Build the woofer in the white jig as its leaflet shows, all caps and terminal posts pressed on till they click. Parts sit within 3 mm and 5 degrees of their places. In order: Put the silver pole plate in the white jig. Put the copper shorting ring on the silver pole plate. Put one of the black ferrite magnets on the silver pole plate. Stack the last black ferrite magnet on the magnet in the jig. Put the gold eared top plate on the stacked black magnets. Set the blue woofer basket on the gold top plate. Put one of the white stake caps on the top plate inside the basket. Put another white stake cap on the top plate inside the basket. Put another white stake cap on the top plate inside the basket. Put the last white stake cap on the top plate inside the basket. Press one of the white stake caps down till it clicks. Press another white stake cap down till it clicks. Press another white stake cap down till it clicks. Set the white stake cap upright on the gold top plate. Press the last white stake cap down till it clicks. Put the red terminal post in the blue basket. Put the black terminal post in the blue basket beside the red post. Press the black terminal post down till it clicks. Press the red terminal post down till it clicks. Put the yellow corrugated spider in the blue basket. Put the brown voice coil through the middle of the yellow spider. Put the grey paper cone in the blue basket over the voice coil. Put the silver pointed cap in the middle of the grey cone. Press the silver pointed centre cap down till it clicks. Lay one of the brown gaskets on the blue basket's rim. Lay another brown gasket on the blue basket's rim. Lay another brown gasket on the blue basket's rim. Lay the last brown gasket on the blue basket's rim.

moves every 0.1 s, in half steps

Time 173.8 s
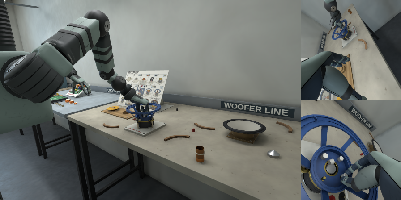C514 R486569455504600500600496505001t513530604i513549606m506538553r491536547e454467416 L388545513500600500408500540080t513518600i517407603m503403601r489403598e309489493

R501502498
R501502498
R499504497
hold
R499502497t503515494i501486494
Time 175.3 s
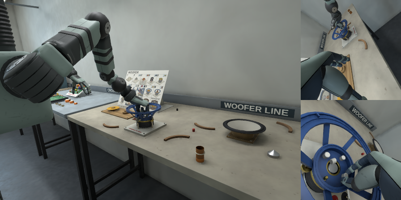C514 R486571455504600500600496505002t512529605i513551606m506538553r491536547e454468417 L388545513500600500408500540080t513518600i517407603m503403601r489403598e309489493

Rt500499500i500500499
Rt500499500i500501500
Rt500494500i499505500
Rt500492499i499507499m500501503r500499504
Rt500492499i500504499m500499506
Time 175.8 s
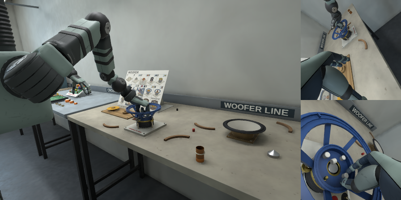C514 R486571455504600499600496505008t513526604i513555605m506538553r491536547e454468417 L388545514500600500408500540080t513518600i517407603m503403601r489403598e309489493

Rt499493500m500499504r500500505
Rm499499505r501499505
Rt499502500i500498500m499499505
Rt500509499i501492499m500500502r500499501
Rt500514497i502488497m500500498r500500498
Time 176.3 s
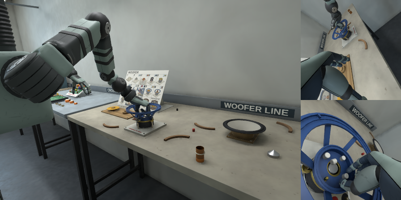C514 R486571455504600499600496505007t514525604i513554605m505536561r492534554e454468417 L388545514500600500408500540080t513518600i517407603m503403601r489403598e309489493

Rt500512497i501489497m500500497
Rt499493501i499506501m500500502r500500502
R500498500t499490502i498507502m500499503
R499498502t499490502i499508502
R499496502t499495501i499503500m500500502
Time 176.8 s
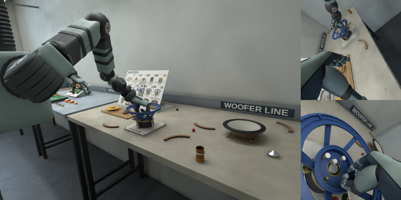C514 R486571456504600499600496505010t513523604i512557606m505536562r492534555e454468417 L388545514500600500408500540080t513518600i517407603m503403601r489403598e309489493

R499496502
R500488500i500499499
R501478498t500501500i500499500
R500466496
R500456496
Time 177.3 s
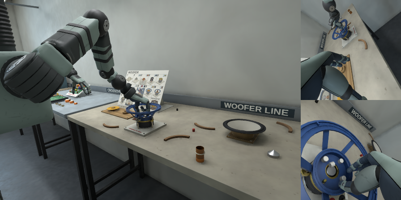C514 R486567456504600499600496505012t512522605i512556605m505536563r492534555e453466416 L388545514500600500408500540080t513518600i517407603m503403601r489403598e309489493

R499448497
R499444497
R499446497
R500454496
R502470496
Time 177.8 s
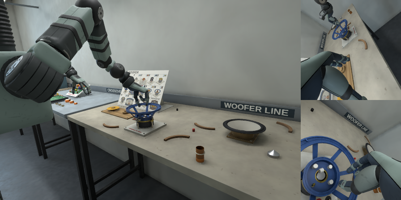C514 R486554456504600499600496505011t512522605i512556605m505536563r492534555e450457410 L388545513500600500408500540080t513518600i517407603m503403601r489403598e309489493

R501486498
hold
hold
hold
Rt504502500i500503501
Rt524512497i500521500m499501512r500499506
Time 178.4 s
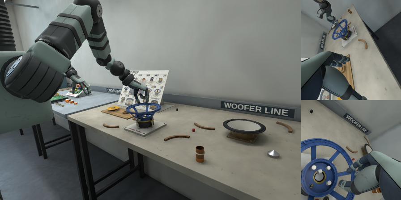C514 R486552456504600499600496505011t513523605i512557605m505536563r492534555e450456409 L388545514500600500408500540080t513518600i517407603m503403601r489403598e309489493

Rt539528487i503543492m498526539r499507528
Rt539543474i506553481m496570537r496541545
Rt519550464i508543478m499585513r494579527
Rt498542467i507523484m500566489r495581499
Rt488525480i505509491
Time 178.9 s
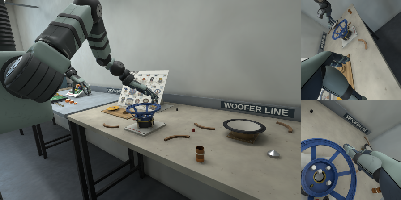C514 R486552456504600499600496505027t558576569i520617586m503616597r486602597e450456409 L388545514500600500408500540080t513518600i517407603m503403601r489403598e309489493

Rt492509494i501500500m501507494
Rt496496504i496482515m500484509r500497502
Rt495483510i492454524m500444512r501463517
Rt486471511i493432519m501419486r504426504
Rt476463503i498440507m502433465r506424471
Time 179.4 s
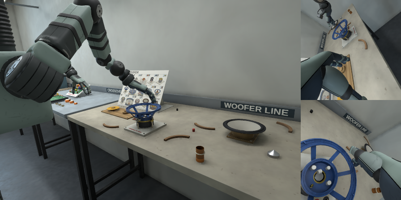C514 R486552456504600499600496505000t544572573i514577607m503570603r486583601e450456409 L388545513500600500408500540080t513518600i517407603m503403601r489403598e309489493

Rt475466497i501464498m502467463r505451458
Rt482479495
Rt490488497i500495498m500498493
Ri500498499m500499495r500499495
Rt499498498r500500496e513506500
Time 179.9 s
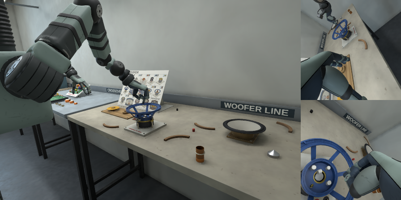C514 R486552456504600499600496505000t519538570i515541605m505536565r491534558e450456409 L388545513500600500408500540080t513518600i517407603m503403601r489403598e309489493

Rt499499498i500499500m500500498e532514498
Ri500499500e545520495
R502500496e549526495
R501500494502504496500e533522500
R498498495505510494500e507514508 L499498497
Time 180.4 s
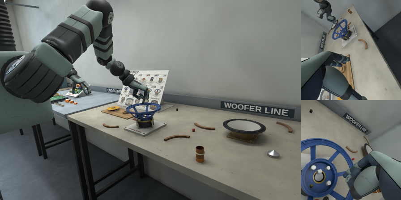C514 R486552456505600500600495504000t518537568i514540605m505536562r491534555e460461408 L388545513500600500408500540080t513518600i517407603m503403601r489403598e309489493

R495494496508514488500
R493494497510518485500e462500524
R493496497513520482500e452502530
R494498495512524479500
R495502496512524479500
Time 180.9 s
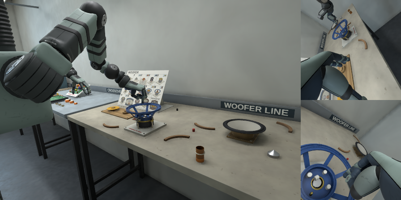C514 R485551456519598507597482486000t518537568i514540605m505536563r491534555e451462413 L388545514500600500408500540080t513518600i517407603m503403601r489403598e309489493

R495506496510526478500
R495514496510524480500
R495526496507522481500e487554540
R497540496504516487500e502562537
R500554496
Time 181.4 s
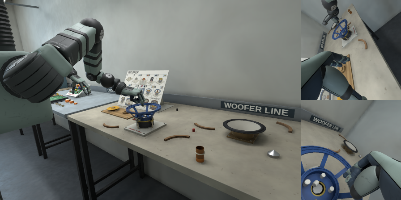C514 R485557456537593509588468466000t518537568i514540605m505536563r491534555e446473423 L388545514500600500408500540080t513518600i517407603m503403601r489403598e309489493

R502554496
R499546497
R500532496
hold
hold
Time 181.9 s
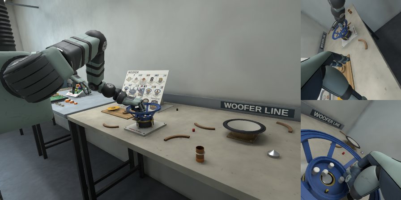C514 R485567456537592509588468465000t518537568i514540605m505536563r491534555e447481427 L388545514500600500408500540080t513518600i517407603m503403601r489403598e309489493

R499498497
hold
R499502497
R499510497502504501500
R499514497
R499512497
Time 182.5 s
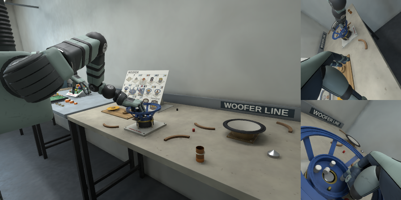C514 R485569456537593508587468463000t518537568i514540605m505536563r491534555e446483427 L388545514500600500408500540080t513518600i517407603m503403601r489403598e309489493

R501510498
R499512497
R499518497e506522505
R499526497e508526506
R499530497e506524505
